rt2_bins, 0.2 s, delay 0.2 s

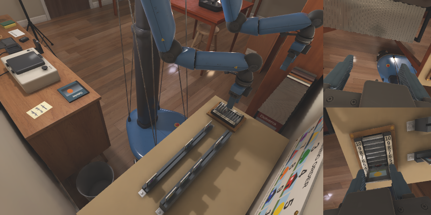R 451 15 105, 0 0 -100, 0 -100 0, 49. L 529 367 205, 0 0 -100, 0 -100 0, 94. Base. Camera 626 -699 739, -44 52 -73, 72 69 5

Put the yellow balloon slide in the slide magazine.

0 128 128 128 128 128 128 132 128 128 128 128 128 128 0 128 128 128
